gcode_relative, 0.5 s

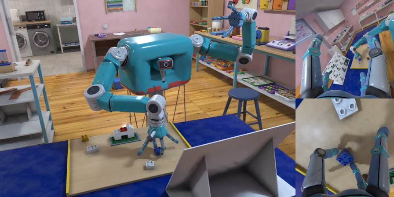R 504 -306 34, -1 1 -100, -99 12 1, 43, tips 0 -28 123, 91 0 113, 0 28 123, -93 0 111. L 391 187 518, 19 -98 -7, -96 -20 21, 126, tips 0 73 123, 73 0 123, 0 -73 123, -73 0 123. Base. Camera 1319 -800 658, -81 45 -37, 51 86 -6

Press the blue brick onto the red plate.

T1 G91 G1 X0.7 Y0.4 Z-2.0 A0.0 B0.0 C0.0 S11.6
T1 M100 (thumb) 0.0 16.0 -7.1
T1 M100 (index) -1.9 0.0 2.6
T1 M100 (middle) 0.0 -22.7 -12.2
T1 M100 (ring) 3.6 0.0 2.9
